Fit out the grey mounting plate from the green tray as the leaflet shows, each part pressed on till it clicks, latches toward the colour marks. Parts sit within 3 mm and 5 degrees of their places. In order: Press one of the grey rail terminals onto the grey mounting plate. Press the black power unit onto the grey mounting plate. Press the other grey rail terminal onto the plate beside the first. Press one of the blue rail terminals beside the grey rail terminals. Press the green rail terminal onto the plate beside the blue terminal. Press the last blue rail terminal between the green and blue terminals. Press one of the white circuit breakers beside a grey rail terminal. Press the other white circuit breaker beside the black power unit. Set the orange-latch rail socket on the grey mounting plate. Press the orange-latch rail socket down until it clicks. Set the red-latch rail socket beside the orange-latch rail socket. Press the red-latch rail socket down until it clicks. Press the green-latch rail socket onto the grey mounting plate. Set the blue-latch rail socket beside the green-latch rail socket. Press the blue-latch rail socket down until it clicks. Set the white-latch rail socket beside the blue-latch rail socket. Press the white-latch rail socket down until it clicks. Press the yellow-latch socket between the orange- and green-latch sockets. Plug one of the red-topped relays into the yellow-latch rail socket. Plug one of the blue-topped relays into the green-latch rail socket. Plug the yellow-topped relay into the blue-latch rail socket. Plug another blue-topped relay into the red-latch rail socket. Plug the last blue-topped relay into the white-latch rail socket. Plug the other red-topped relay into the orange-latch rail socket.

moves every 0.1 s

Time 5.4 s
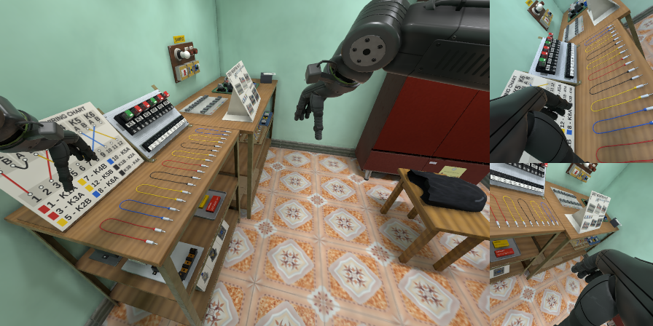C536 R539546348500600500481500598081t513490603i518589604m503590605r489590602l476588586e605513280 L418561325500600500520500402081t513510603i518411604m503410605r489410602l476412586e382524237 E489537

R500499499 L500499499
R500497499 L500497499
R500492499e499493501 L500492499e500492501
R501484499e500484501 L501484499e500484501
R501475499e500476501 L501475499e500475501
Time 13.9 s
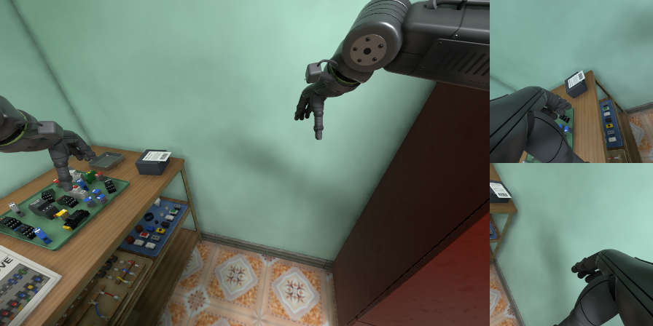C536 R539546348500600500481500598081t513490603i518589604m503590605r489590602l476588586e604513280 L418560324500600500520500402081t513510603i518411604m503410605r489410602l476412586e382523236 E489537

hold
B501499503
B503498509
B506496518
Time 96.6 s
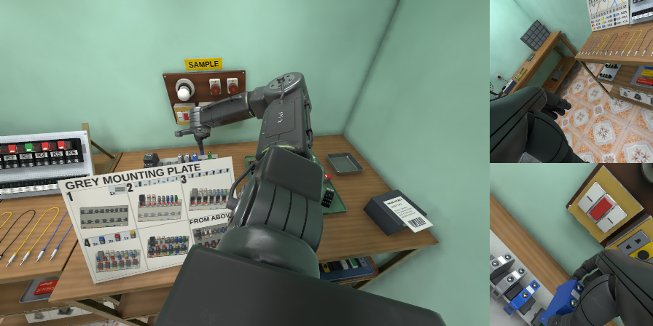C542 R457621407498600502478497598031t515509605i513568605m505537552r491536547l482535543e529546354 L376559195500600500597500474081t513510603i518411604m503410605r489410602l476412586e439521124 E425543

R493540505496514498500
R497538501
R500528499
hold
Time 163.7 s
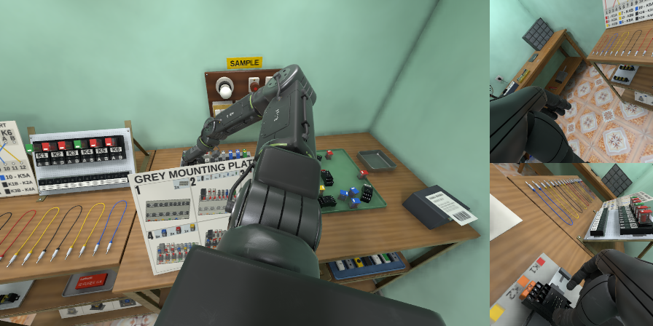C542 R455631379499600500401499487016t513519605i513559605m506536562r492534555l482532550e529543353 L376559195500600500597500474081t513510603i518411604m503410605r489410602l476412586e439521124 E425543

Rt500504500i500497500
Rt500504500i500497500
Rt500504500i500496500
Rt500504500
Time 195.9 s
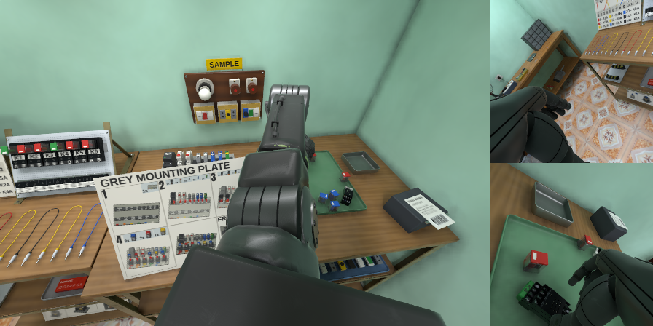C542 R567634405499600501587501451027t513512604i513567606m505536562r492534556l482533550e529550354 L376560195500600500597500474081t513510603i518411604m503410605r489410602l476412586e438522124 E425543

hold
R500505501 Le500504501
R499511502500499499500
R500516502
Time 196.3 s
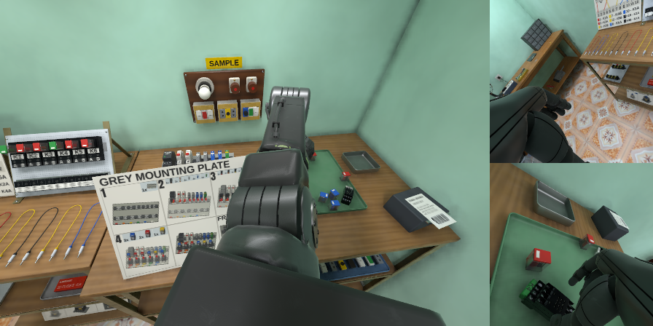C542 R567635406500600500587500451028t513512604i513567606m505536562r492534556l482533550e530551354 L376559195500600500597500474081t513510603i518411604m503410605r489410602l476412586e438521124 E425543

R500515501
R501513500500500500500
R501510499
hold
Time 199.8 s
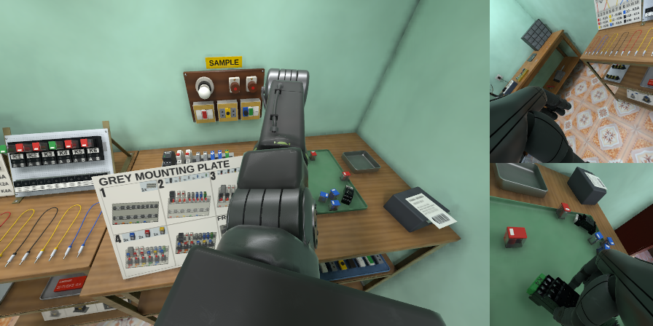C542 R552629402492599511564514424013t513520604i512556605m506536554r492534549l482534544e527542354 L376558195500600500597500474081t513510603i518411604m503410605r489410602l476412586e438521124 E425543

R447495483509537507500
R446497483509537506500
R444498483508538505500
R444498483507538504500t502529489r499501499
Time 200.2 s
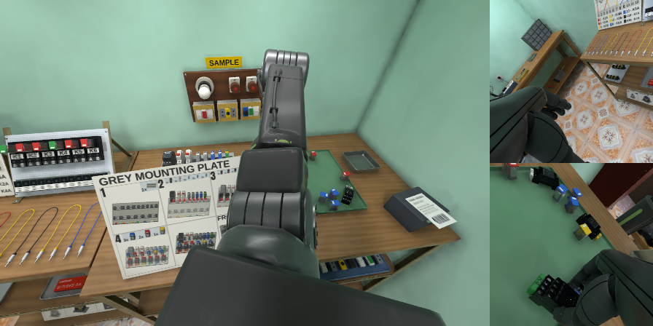C542 R534628398494597525527526407014t513520604i512556605m506537553r492534548l482535543e524533352 L376558195500600500597500474081t513510603i518411604m503410605r489410602l476412586e439521124 E425543

R443499483506538503500
R443499484504538501500
R442499484502539501500
R441499485500539501500
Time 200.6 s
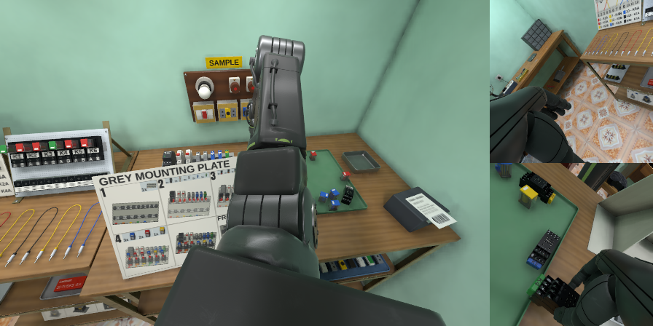C542 R516628393505595530487531406014t513520604i512556605m506537553r491535547l482535543e520527351 L376558195500600500597500474081t513510603i518411604m503410605r489410602l476412586e439521124 E425543

R442499485499539502500e482494499
R442499485497539502500
R443498485495539503500
R443498486494538505500
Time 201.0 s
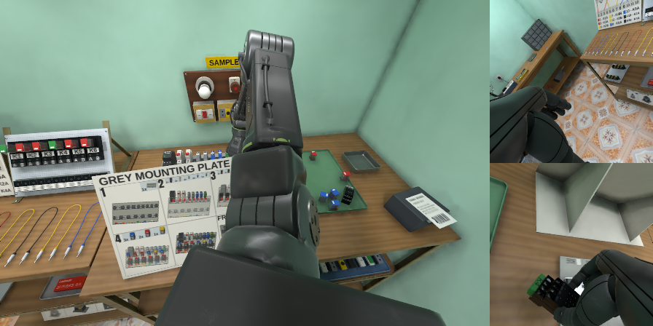C542 R498628389516596523448528419014t513520604i512556605m506537553r491535547l482535543e514525351 L376558195500600500597500474081t513510603i518411604m503410605r489410602l476412586e439521124 E425543

R444499486493538506500
R445499487493537508500
R446500487493537510500
R447500487494537511500
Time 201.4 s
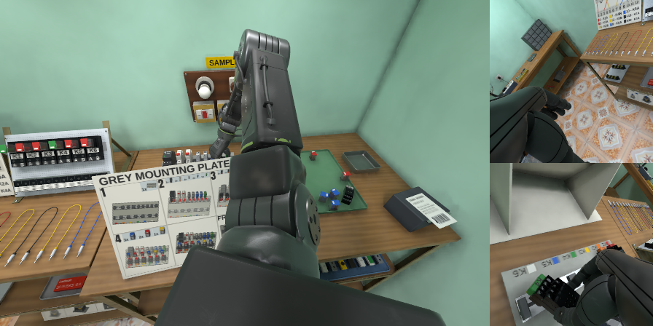C542 R481628384515598509418518446014t513520604i512556605m506537553r491535547l482535543e512525351 L376558195500600500597500474081t513510603i518411604m503410605r489410602l476412586e439521124 E425543

R449501487494536512500
R453502488495534512500
R459504489496530512500
R469509492498523510500
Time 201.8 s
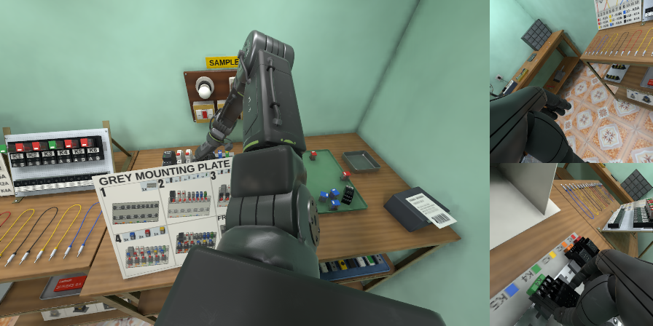C542 R465629381505600500403505478014t513520604i512556605m506537553r491535547l482535543e514527352 L376558195500600500597500474081t513510603i518411604m503410605r489410602l476412586e439521124 E425543

R480513494499515507500
R489511497500508504500
R495506498
hold
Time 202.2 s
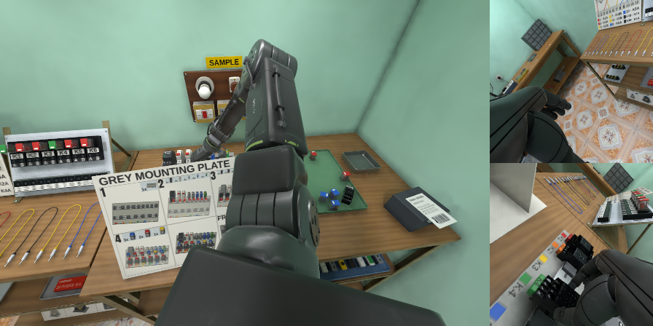C542 R461633380501600500401501488014t513520604i512556605m506537553r491535547l482535543e516531353 L376558195500600500597500474081t513510603i518411604m503410605r489410602l476412586e439521124 E425543

hold
R501499499500500501500
R501499499
hold
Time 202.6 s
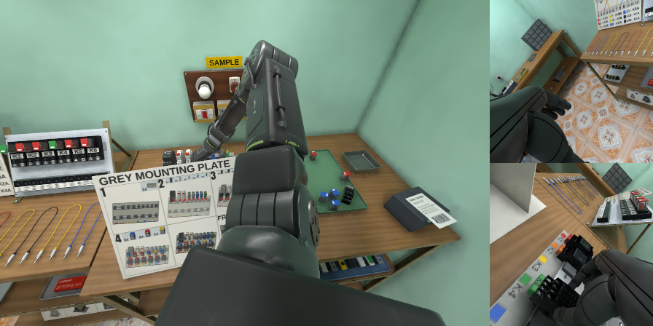C542 R461633380500600500401500488014t513520604i512556605m506537553r491535547l482535543e516531353 L376558195500600500597500474081t513510603i518411604m503410605r489410602l476412586e439521124 E425543

R501499499499500500500
R500499499498499500500
R500500499497499500500
R500500499497499500500
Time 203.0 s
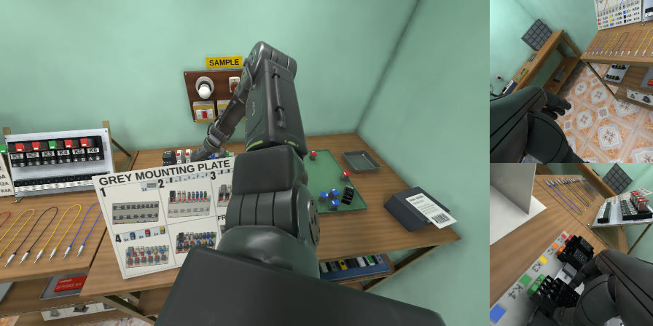C542 R461633380500600497401500487014t513520604i512556605m506537553r491535547l482535543e516532353 L376558195500600500597500474081t513510603i518411604m503410605r489410602l476412586e439521124 E425543

R501502499
R501503499
R501505499
R501506499
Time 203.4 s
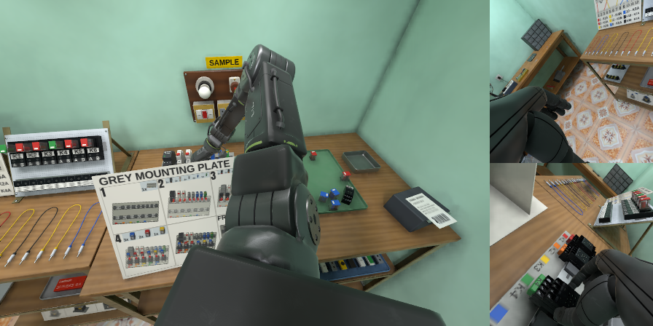C542 R461635380500600496401499487014t513520604i512556605m506537553r491535547l482535543e515533353 L376558195500600500597500474081t513510603i518411604m503410605r489410602l476412586e439521124 E425543

R500506499
R501506499
R501506499
R501506499
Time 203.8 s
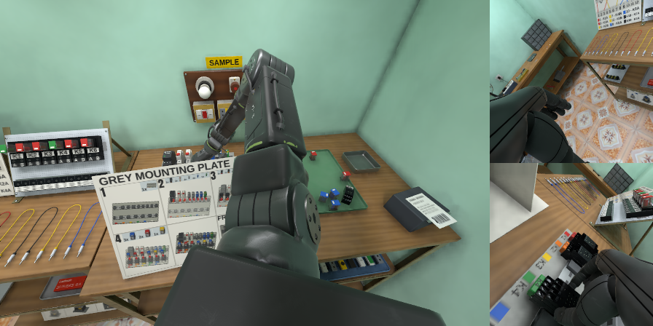C542 R461637380500600496401499487014t512520604i512556605m506537553r491535547l482535543e515535354 L376558195500600500597500474081t513510603i518411604m503410605r489410602l476412586e439521124 E425543

R501507499
R501509499
R501499499
hold
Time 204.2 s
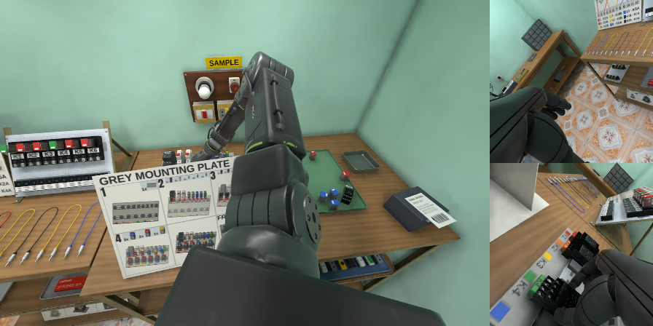C542 R461637380500600496401499487014t512520604i512556605m506537553r491535547l482535543e515536355 L376558195500600500597500474081t513510603i518411604m503410605r489410602l476412586e439521124 E425543

hold
hold
hold
hold
R501498499t503523492i504479492r500501500
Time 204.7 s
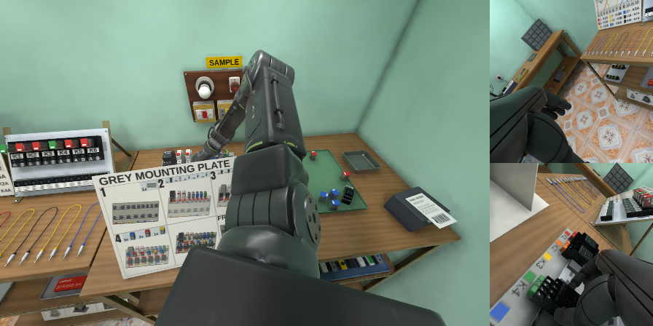C542 R461637380500600496401499487014t512520604i512556605m506537553r491535547l482535543e516536354 L376558195500600500597500474081t513510603i518411604m503410605r489410602l476412586e439521124 E425543

R501497499t501508498i501492498
R501496499t500499500i500501500r500499500
R501495499t500499500r500499500
R501492499t500498500i500501500
R501489499t500498500i500501500
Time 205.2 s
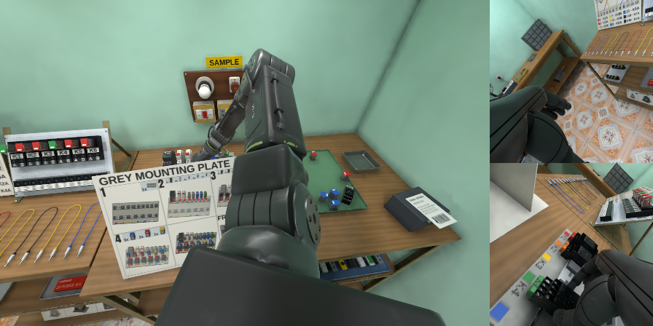C542 R461636380500600496401499487017t512518604i512558605m506537553r492535547l482535543e516535354 L376558195500600500597500474081t513510603i518411604m503410605r489410602l476412586e439521124 E425543

R501487499501500500500t500495500i500505500m500500501r500500501l500500501
R502487500502500500500t500496500i500505500m500499505l500499503
R502490501503500500500t500498500m500498506r500499505
R503494502503500500500m500499506r500499504l500499505
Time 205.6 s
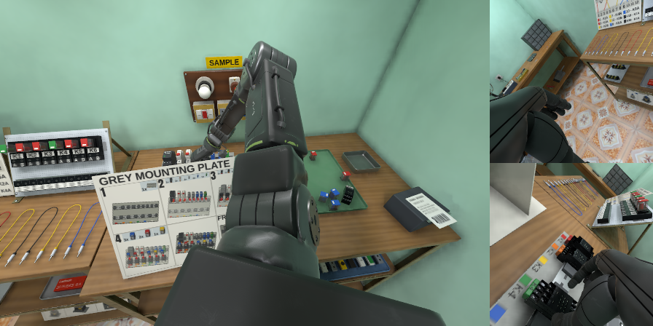C542 R461632380500600498401500487023t512514604i512563605m506536557r492534549l482534545e516531353 L376558195500600500597500474081t513510603i518411604m503410605r489410602l476412586e439521124 E425543

Rt500501500m500500505
Rr500500502
R501499500501500500500r500500502
R501499499
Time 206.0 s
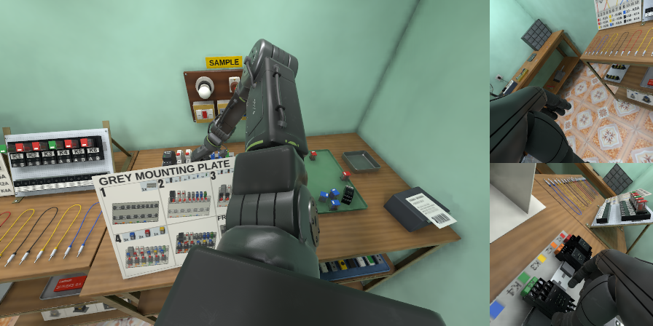C542 R462632381500600500401500487023t512515604i512564605m506536562r492534554l482533549e516531353 L376558195500600500597500474081t513510603i518411604m503410605r489410602l476412586e439521124 E425543

Rr500500502l501500501
hold
Rt500505500i500494500
hold
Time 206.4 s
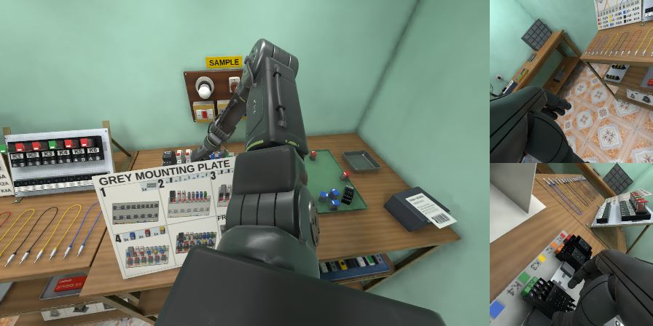C542 R462632381500600500401500487021t512516604i512562605m506536562r492534555l482533550e516530353 L376558195500600500597500474081t513510603i518411604m503410605r489410602l476412586e439521124 E425543

Ri500494500
Rt500504500i500494500
Rt500504500i500494500
Rt501504500i501494500
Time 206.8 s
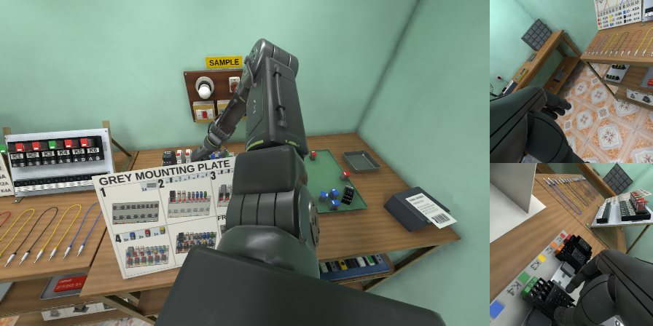C542 R462632381500600500401500487011t512522604i513554606m506536562r492534555l482533550e516530353 L376558195500600500597500474081t513510603i518411604m503410605r489410602l476412586e439521124 E425543

Rt501504500i501494500
Rt500504500i501494500
Rt500504500i501494500
Rt500504500i501494500
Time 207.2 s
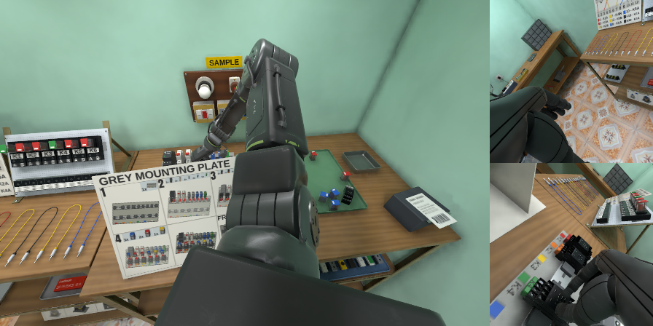C542 R462632381500600500401500487003t513526604i514547606m506536562r492534555l482533550e516530353 L376558195500600500597500474081t513510603i518411604m503410605r489410602l476412586e439521124 E425543

Rt500505500i501494499
Rt500505500i500496499
Rt500505500
Rt500505500
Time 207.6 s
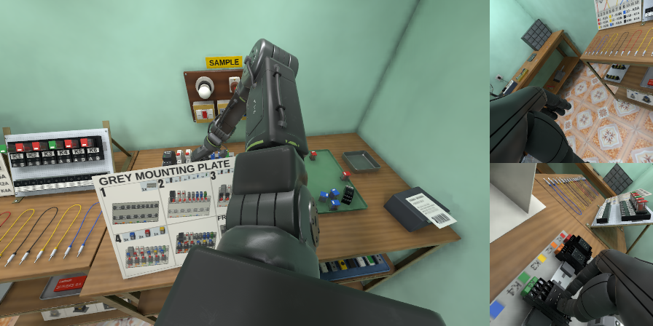C542 R462632381500600500401500487000t513531605i514542605m506536562r492534555l482533550e516530353 L376558195500600500597500474081t513510603i518411604m503410605r489410602l476412586e439521124 E425543

R501500500t500505500
R501501501t500503500
R501503501t500506498i501494498m500500499r500500499l500500499
R501505501m500500498r500500498l500500498
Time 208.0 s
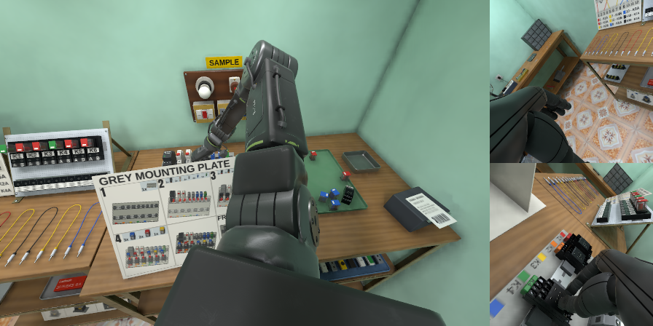C542 R462633381500600500401500487000t513534605i514543605m506536561r492534555l482533550e516531353 L376558195500600500597500474081t513510603i518411604m503410605r489410602l476412586e439521124 E425543

R501506500m500500497
R501507499r500500498l500500498
R501507499m500500498r500501498l500500498
R501508499500501500500t501507498i501493498
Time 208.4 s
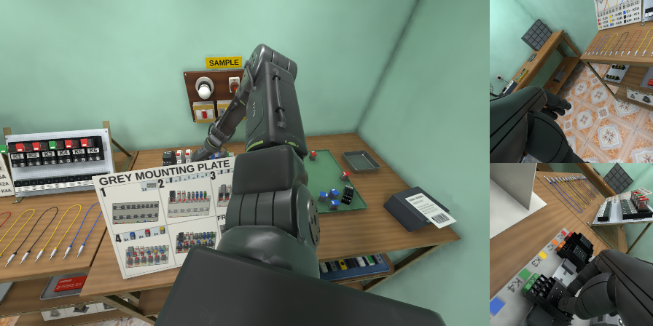C542 R461634382500600500401500487000t512533605i514541605m506536559r492534552l482533547e516533354 L376558195500600500597500474081t513510603i518411604m503410605r489410602l476412586e438521124 E425543

R501510499t501511497i501491497m500500498r500501498l500500498
R501512499m500500497r500500498
R501513500t501508498i501498499r500501498l500501498
R500500501m500501500r500500501l501500500
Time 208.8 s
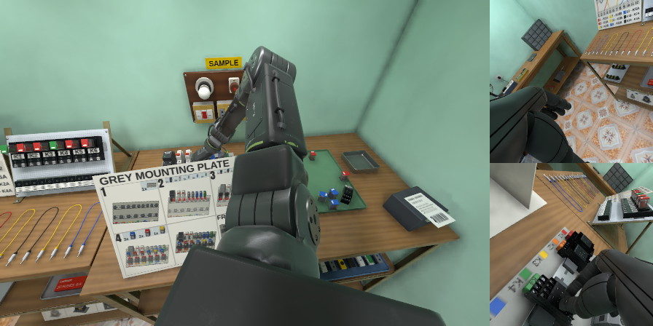C542 R461635382500600500401500488000t511533605i514541605m506536556r492535550l482534545e515534355 L376559195500600500597500474081t513510603i518411604m503410605r489410602l476412586e438521125 E425543

R501500501t502512496i501492497r500500501
Rm500501499r500500499l500500499
Rm500500498
R501500499t501509497i501494498
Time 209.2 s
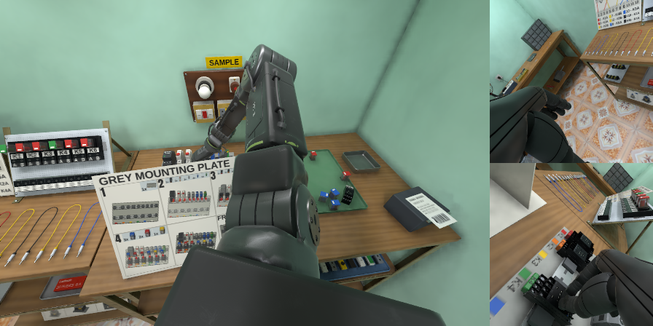C542 R462635382500600500401500488000t512533605i514541605m506537555r492535549l482534544e516533354 L376558195500600500597500474081t513510603i518411604m503410605r489410602l476412586e439521124 E425543

Rt501508498i501496499m500500501l500500501
Ri501495499m500500502r500500501
Rt501505499i500498500m500500503r500500502l501500502
Ri500497499m500500503r500499503l501500502
R501499499t501505498r500500502l500500501
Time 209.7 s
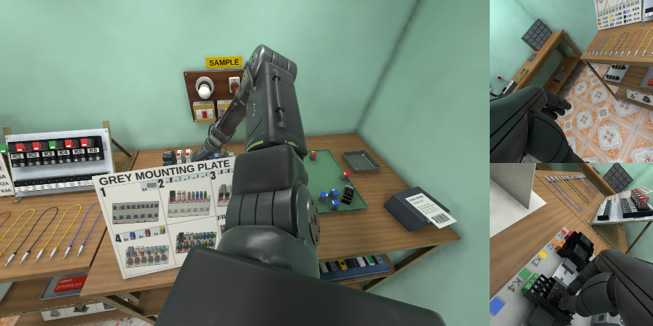C542 R462635382500600500401500488000t512533605i514542605m506537558r492535551l482534546e516533354 L376558195500600500597500474081t513510603i518411604m503410605r489410602l476412586e439521124 E425543

R501494499t501498500i500504501m500500502r500500502l500500501
R504488499t501486500i499516502m500500503l500500501
R513483498t501481500i499523500m499500503r500499503
R526483497t500482499i499521499l500500501
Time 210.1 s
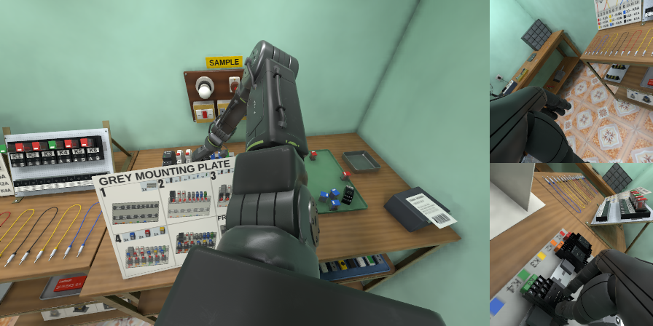C542 R463632381500600500401500488010t513523605i513554608m505537561r492534553l482534547e517530353 L376558195500600500597500474081t513510603i518411604m503410605r489410602l476412586e439521124 E425543

R541485496i499513498r500500502l500500501
R553490495500501500500l500500501
R563493496l500500501
R569496495
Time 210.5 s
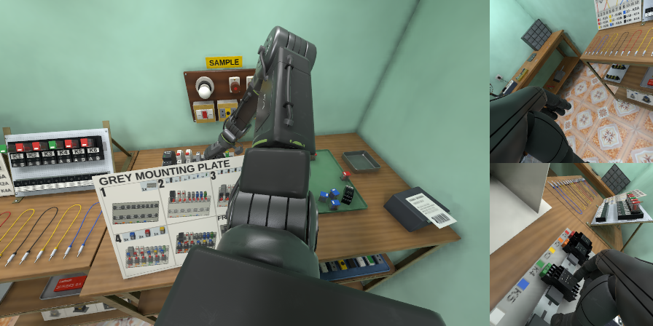C542 R475628381500600500401500488027t513513604i513567606m505537562r492534555l482534549e524524350 L376558195500600500597500474081t513510603i518411604m503410605r489410602l476412586e439521124 E425543

R572497495500501500500
R573499494500502499500
R573500494l500499501
R574500495499502499500
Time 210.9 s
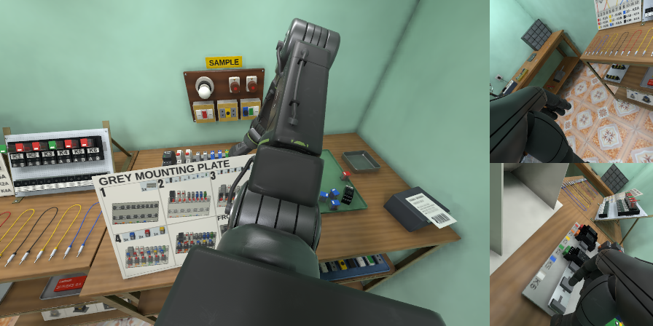C542 R500628379499600501400500490027t513512604i512567606m505537562r492534555l482533549e532521346 L376558195500600500597500474081t513510603i518411604m503410605r489410602l476412586e439521124 E425543

R573501495
R572502495
R566504495500501500500
R558506496
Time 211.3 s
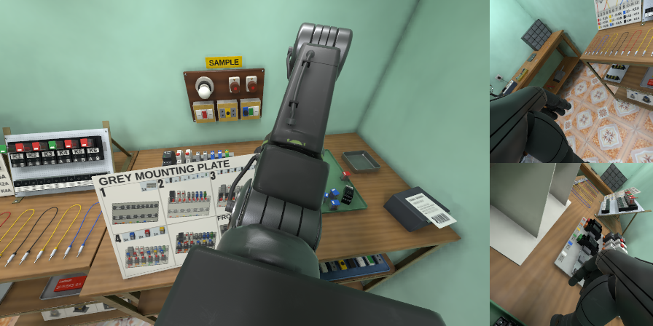C542 R520628378499600500400499491028t513512604i512567606m505537562r492534555l482533550e538522345 L376558195500600500597500474081t513510603i518411604m503410605r489410602l476412586e438521124 E425543

R542511496
R527514497
R514511498
R506506499
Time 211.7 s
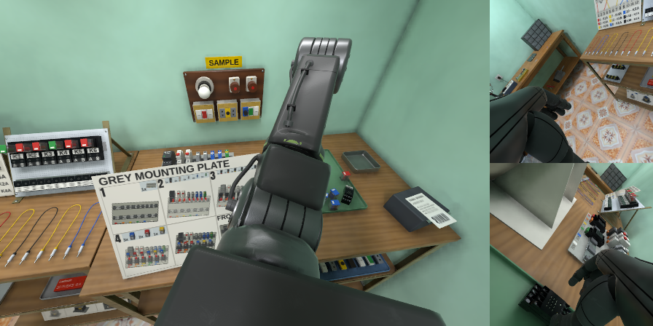C542 R533632377499600500400499492028t513512604i512567606m505537562r492534555l482533550e540527346 L376558195500600500597500474081t513510603i518411604m503410605r489410602l476412586e438521124 E425543

hold
hold
hold
R500505499
R500511499
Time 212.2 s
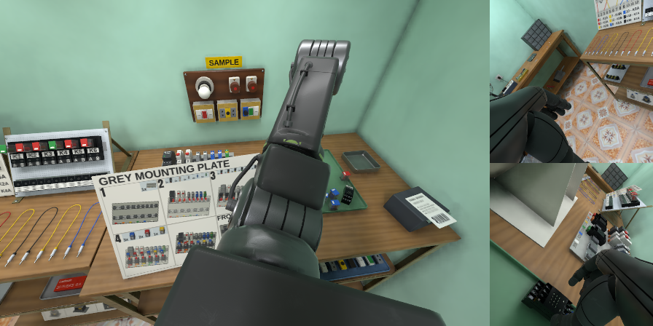C542 R534633377500600500400500492028t513512604i512567606m505537562r492534555l482533550e540527346 L376558195500600500597500474081t513510603i518411604m503410605r489410602l476412586e438521124 E425543

R500515499
R501515499
R501513499
R501510499
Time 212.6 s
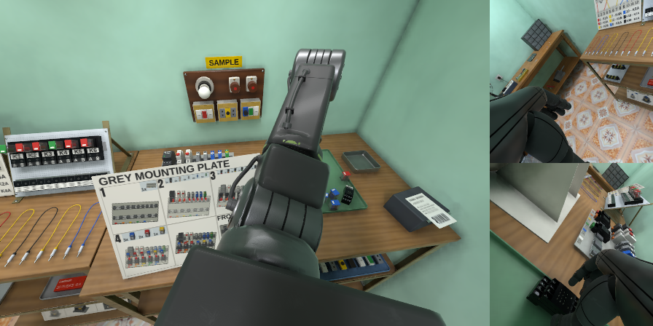C542 R534638377500600500400499492028t513512604i512567606m505537562r492534555l482533550e540531348 L376558195500600500597500474081t513510603i518411604m503410605r489410602l476412586e438521124 E425543

hold
hold
hold
hold
Rt500505500i500495499
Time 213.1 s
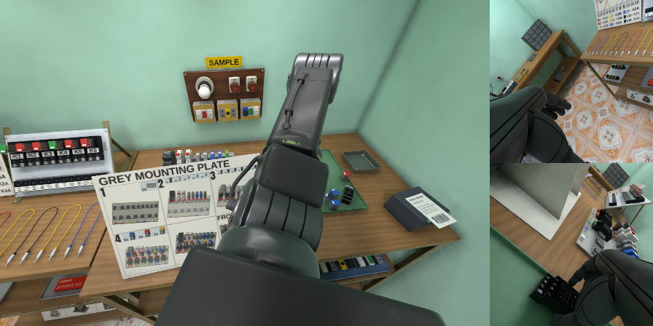C542 R534639377500600500400500492027t513512604i512567606m505537562r492534555l482533550e540533348 L376558195500600500597500474081t513510603i518411604m503410605r489410602l476412586e438521124 E425543

hold
Rt500505500i500494500
Rt500504500i500496500
Rt500504500i500496500
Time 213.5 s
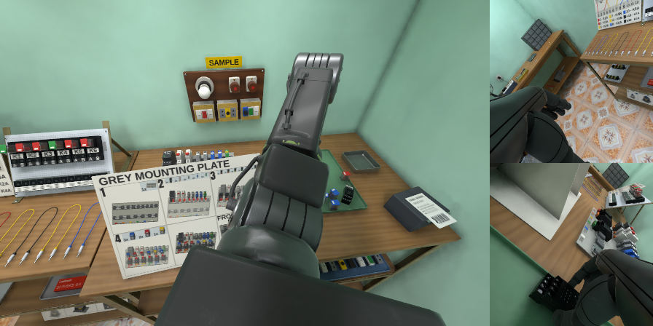C542 R534639377500600500400500492019t513517604i513561605m505537562r492534555l482533550e540533348 L376558195500600500597500474081t513510603i518411604m503410605r489410602l476412586e438521124 E425543

Ri500495500
Rt500504500
Rt500501500i500501500
R501500499t500510498i501490498r500500499l501500499
Rt502521494i503479493m501500497r500500497l501500498
Rt503528489i504471488
Rl501500498
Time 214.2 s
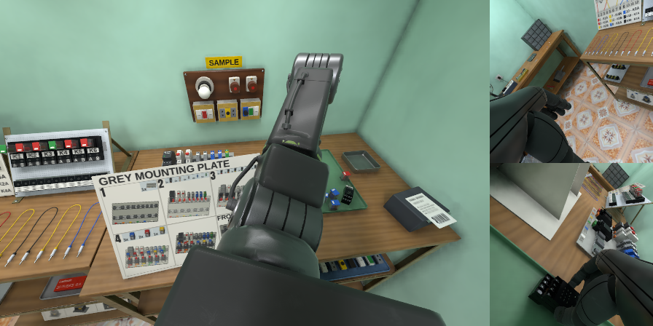C542 R534640377500600500400500492013t513522604i514558605m506537559r492534553l482533548e540533348 L376558195500600500597500474081t513510603i518411604m503410605r489410602l476412586e438521124 E425543

R500496499t503528489i503472488m500500497r500500498l500500498
R500490499r500500498
R499482499500498499500t505527489i501471487m500500497r500500498l500500498
R497475499500494499500
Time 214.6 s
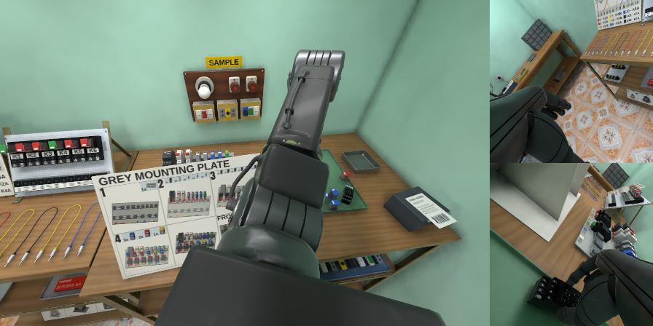C542 R534637376500600500400500492012t510522604i516558605m506537556r492534551l482533546e540531347 L376558195500600500597500474081t513510603i518411604m503410605r489410602l476412586e438521124 E425543

R493473499500488500500t508527489i502471488m500500498r499500498l500501498
R488477500500480500500
R483484501500473501500t504528489i505472489m500500498r500500498
R479489501500467500500
